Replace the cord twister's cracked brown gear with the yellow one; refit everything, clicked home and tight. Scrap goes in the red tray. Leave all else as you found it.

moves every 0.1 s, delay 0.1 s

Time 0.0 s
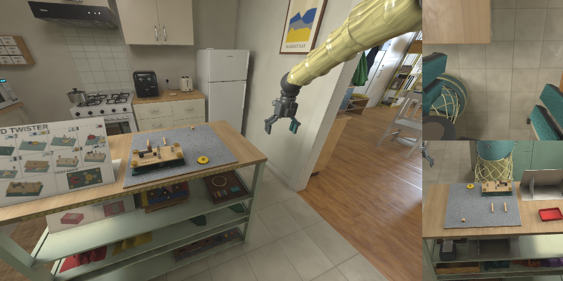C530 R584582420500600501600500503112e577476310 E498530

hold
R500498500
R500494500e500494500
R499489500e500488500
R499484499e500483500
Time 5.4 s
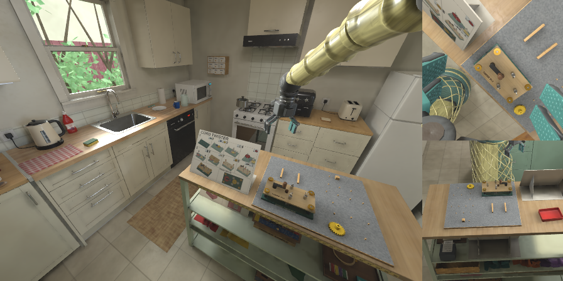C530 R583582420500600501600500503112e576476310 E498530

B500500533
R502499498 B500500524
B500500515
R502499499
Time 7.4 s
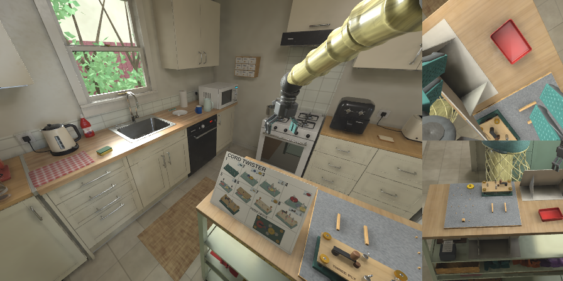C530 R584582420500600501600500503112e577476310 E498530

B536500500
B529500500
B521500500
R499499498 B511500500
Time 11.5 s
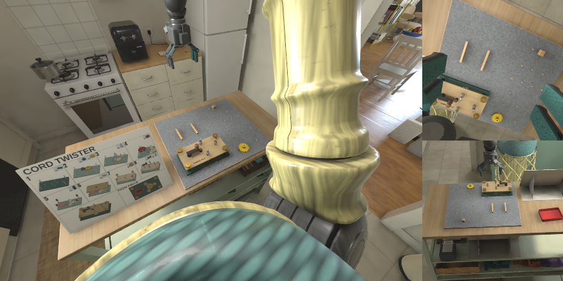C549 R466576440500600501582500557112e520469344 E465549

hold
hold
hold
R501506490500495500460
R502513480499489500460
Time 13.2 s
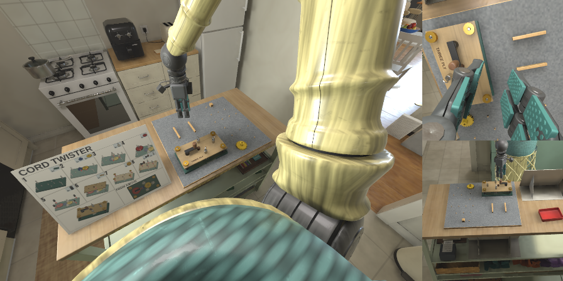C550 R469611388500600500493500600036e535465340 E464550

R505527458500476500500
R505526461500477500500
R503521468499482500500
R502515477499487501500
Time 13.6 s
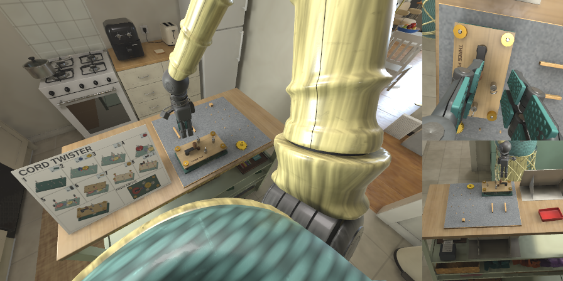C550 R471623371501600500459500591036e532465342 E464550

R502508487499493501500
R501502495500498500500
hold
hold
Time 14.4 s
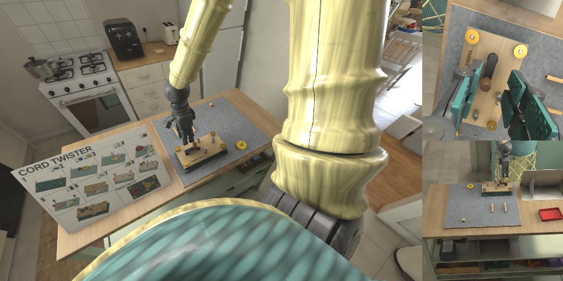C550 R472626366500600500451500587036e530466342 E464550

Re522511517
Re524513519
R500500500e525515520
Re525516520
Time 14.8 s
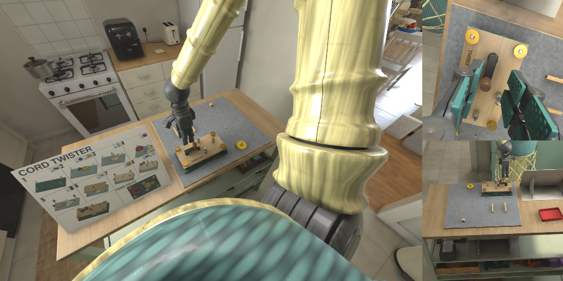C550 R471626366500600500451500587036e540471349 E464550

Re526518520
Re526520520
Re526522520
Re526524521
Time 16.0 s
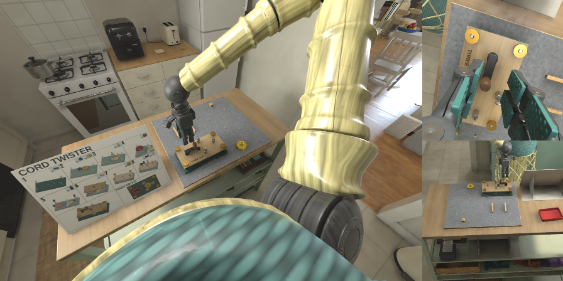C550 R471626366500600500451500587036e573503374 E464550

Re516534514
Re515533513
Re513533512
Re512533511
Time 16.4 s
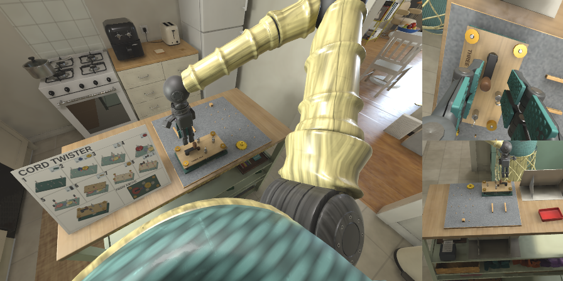C550 R471626366500600500451500587036e580518380 E464550

Re511532510
Re509530508
Re508529507
Re507531507
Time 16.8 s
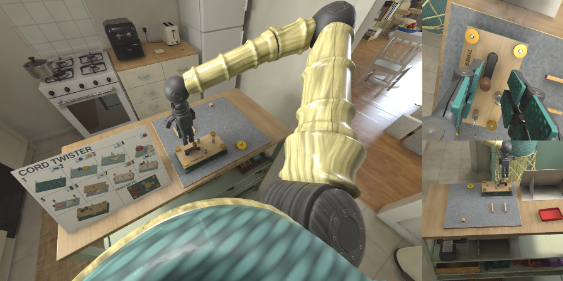C550 R471626366500600500451500587036e585531384 E464550

Re507531507
Re506530506
Re505527505
hold
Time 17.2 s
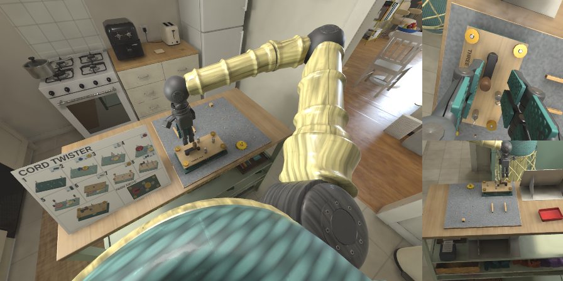C550 R471626366500600500451500587036e588545387 E464550

R500500499
hold
hold
hold
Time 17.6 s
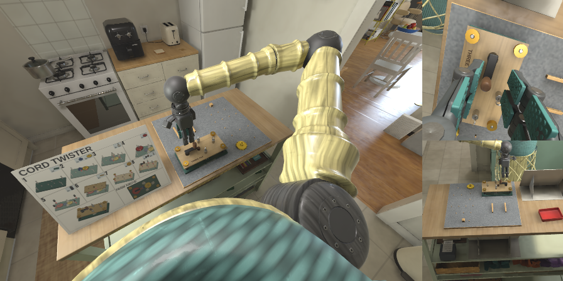C550 R472626366500600500451500587036e589549388 E464550

R496509496
R492518492500501500500
R493528494e486510506
R497534497e492517506
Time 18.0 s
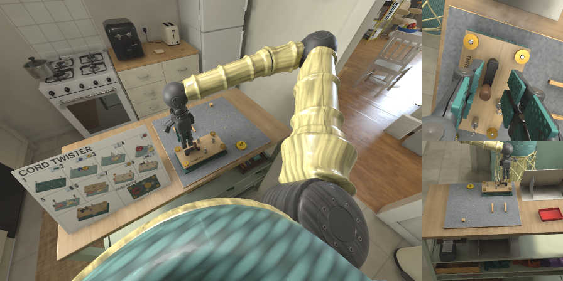C550 R469631364500600500451500587036e586549389 E464550

R500536499501500500500
R501533500
R500526499
R499517499
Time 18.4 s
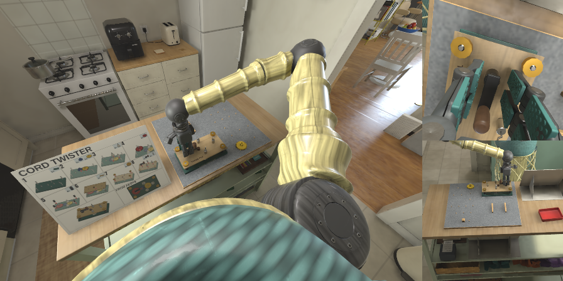C550 R469647364500600500452500587036e582555391 E464550

R500508499
hold
hold
R500500500500500500464
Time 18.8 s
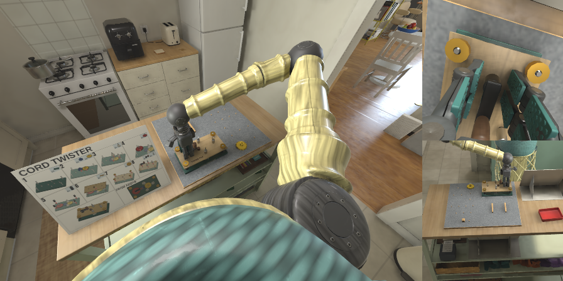C550 R469650364500600501452500587036e581557392 E464550

hold
hold
hold
hold
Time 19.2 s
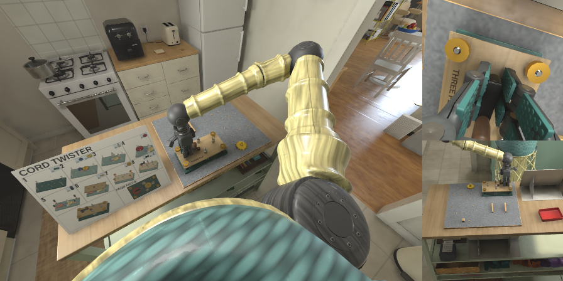C550 R469650364500600500452500587018e581557392 E464550

hold
R499489500e504499499
R499478500e505494497
R500470503e508489496
R502471509e510490495
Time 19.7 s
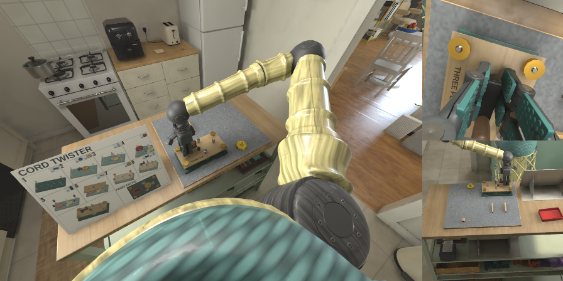C550 R469645364500600501452499587018e582555391 E464550

R504477524
R507486537
R509492546
R510498550e514506495
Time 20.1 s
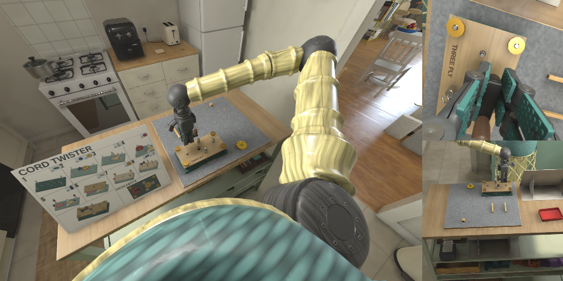C550 R472635374500600500451500587018e589552388 E464550

R509500552500500500500e513507496
R509502552e509505497
R510504552e506505498
R510506551e504504499
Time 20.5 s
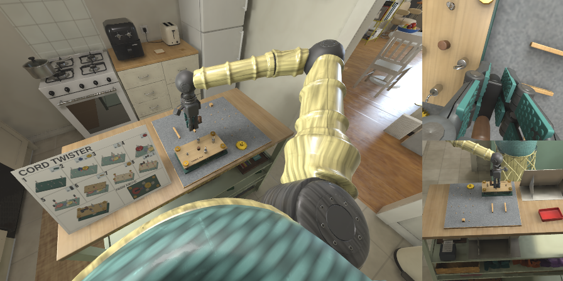C550 R476635397500600499451501587017e594555386 E464550

R510508551e499506501
R509509551
R509509551
R509509551
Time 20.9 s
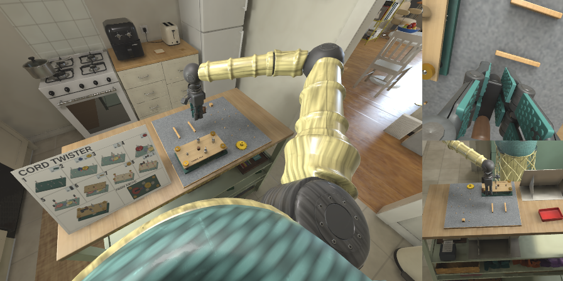C550 R481638419500600499451501587017e595557386 E464550

R509509551
R510510552e488507506
R509510552e487507506
R509510551501499500500e484507507
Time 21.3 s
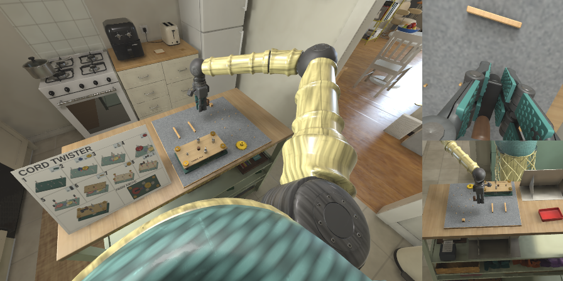C550 R486642443500600499451501587017e590559389 E464550

R509509551e482505507
R509509548e480507508
R506507540
R504505528
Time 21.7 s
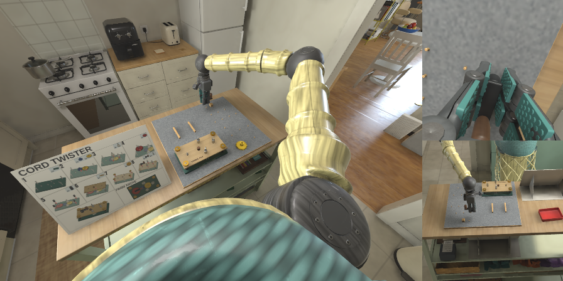C550 R491646465500600499451501587017e582562392 E464550

R502502514
R500500503
hold
hold
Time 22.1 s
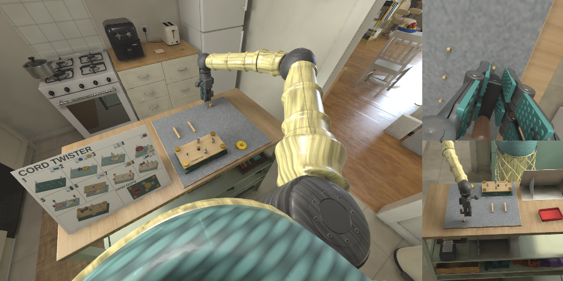C550 R492648473500600500451500587017e578563393 E464550

hold
hold
hold
R498499499
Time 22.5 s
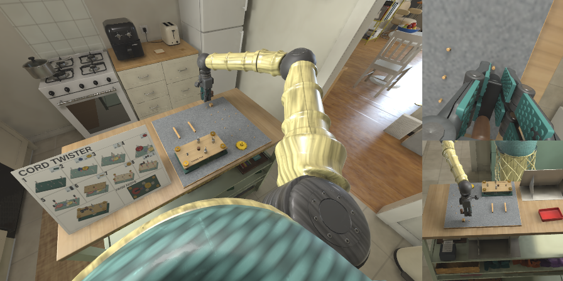C550 R492648473500600500451500587017e578563393 E464550

hold
hold
hold
R500509500
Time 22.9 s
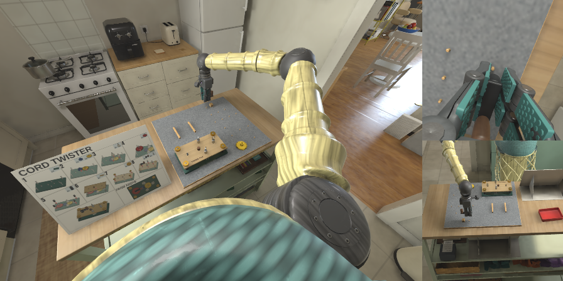C550 R492648473500600500451500587017e578563393 E464550

R500520500
R499526500
R499525500e496512502
R500520499e498510501
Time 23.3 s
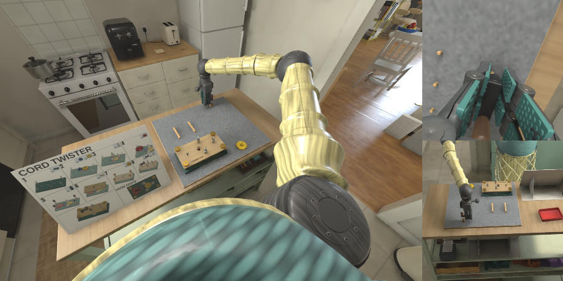C550 R491657473500600500451500587017e577565394 E464550

R500512499e500507500
R500508499
R500508499
R499504500
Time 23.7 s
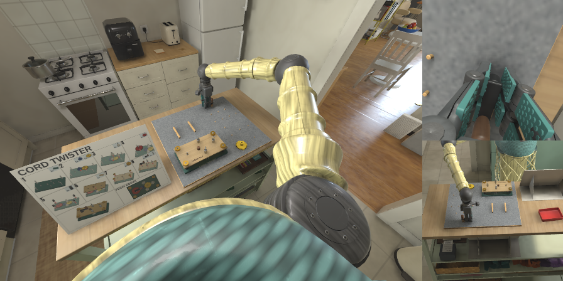C550 R492663473500600500451500587017e576568395 E464550

R500501499
hold
hold
R500501499500500500517
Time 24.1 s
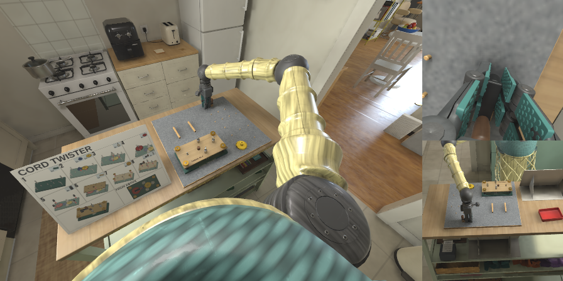C550 R492663473500600500451500587017e576568395 E464550

hold
hold
R499499500
hold
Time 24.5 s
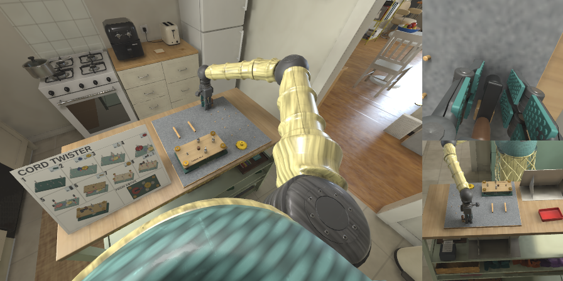C550 R492664473500600500451500587035e576568394 E464550

hold
R500499499
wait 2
R500488499
R499477499
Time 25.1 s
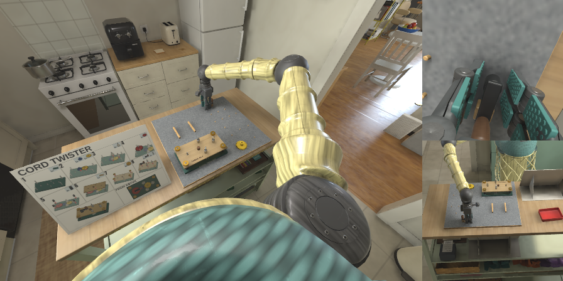C550 R492663473500600500451500587035e575568394 E464550

R499470499
R500469497e506490498
R500470490500504500500e512491496
R500472480500509500496
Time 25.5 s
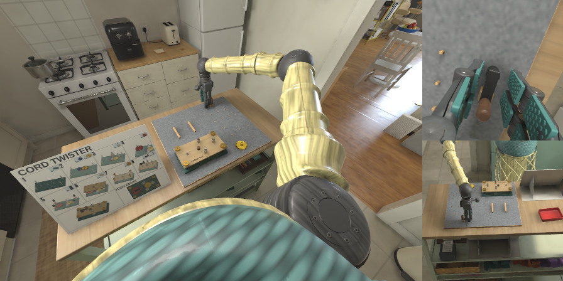C550 R492652473500600501451499587035e578564394 E464550

R500477466500514500500
R500484455500519500500
R500490447499522500500e528496489
R500493445499522500500e527500489
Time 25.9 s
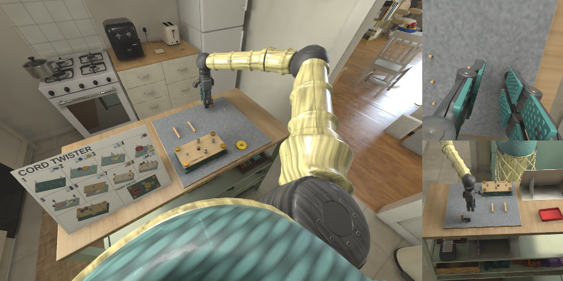C550 R492642459500600501470498595031e588559390 E464550

R501494445499523500500
R501494444499523500500
R500493443499523500500
R499493444499523500500e517501491
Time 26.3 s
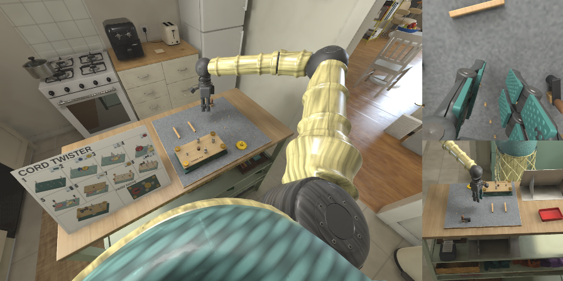C550 R492640435499600501504499600031e599558384 E464550

R500494444498524500500e517502491
R501495444498524500500e514501492
R500494444499523499500e511501494
R500494443499523499500
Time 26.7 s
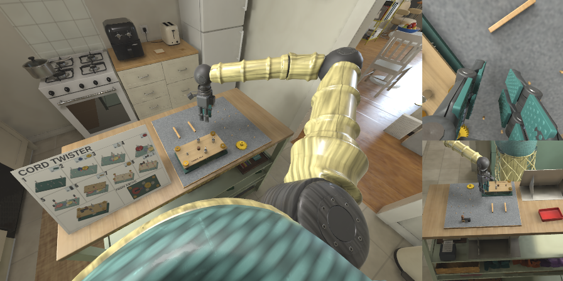C550 R492637411499600501539499592031e607558380 E464550

R500496443499524500500
R500498444499524500500
R500499444499523500500
R500500446499522500500e501503500
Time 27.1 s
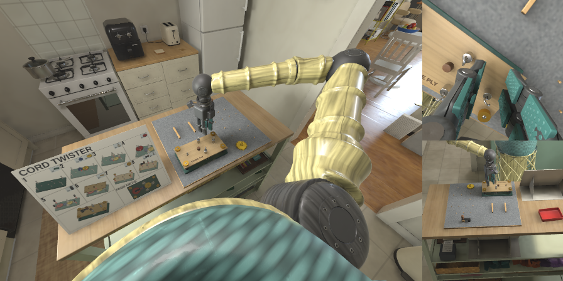C550 R492635386500600501568499573031e611558378 E464550

R501502455499519500500e500503500
R501502467498514500500
R500501482498507500500
R499501494499502500500
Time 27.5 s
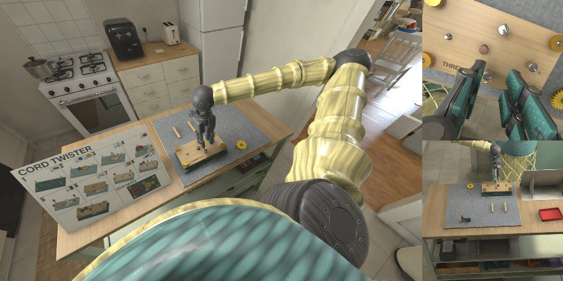C550 R492635367499600501586500551031e611557378 E464550

hold
hold
R500509499
R501519499
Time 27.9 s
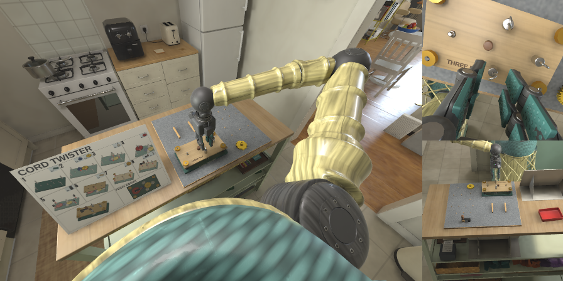C550 R492635365499600500587501549031e611557378 E464550

R500525499
R500525500
R500521500
R500514499
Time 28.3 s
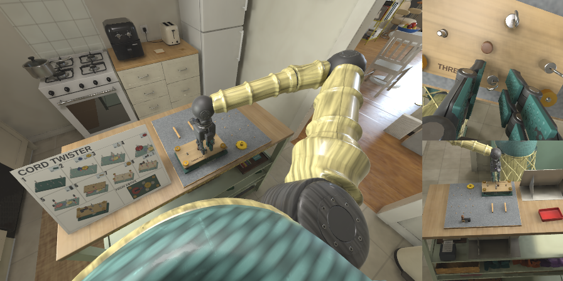C550 R492645365499600500587501550031e609560379 E464550

R500507499
hold
hold
R499499499500500500470
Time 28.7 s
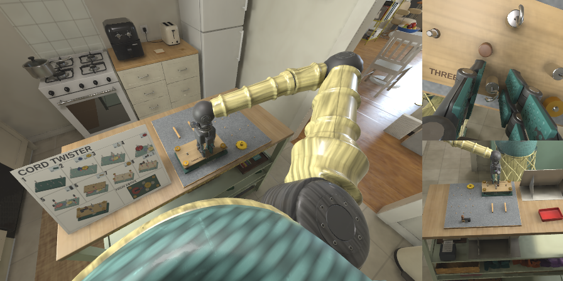C550 R492649365499600500587501550031e608561379 E464550

hold
hold
R500500500
hold
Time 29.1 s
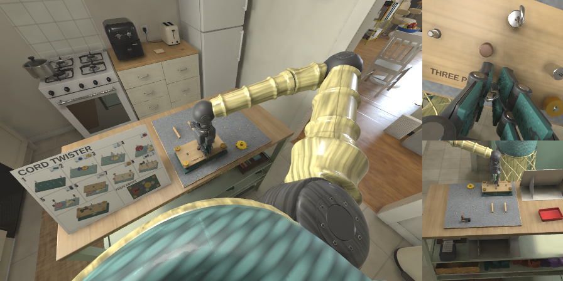C550 R492649365499600500587501550011e608561380 E464550

hold
hold
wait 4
R500490500e504501498
R500480500
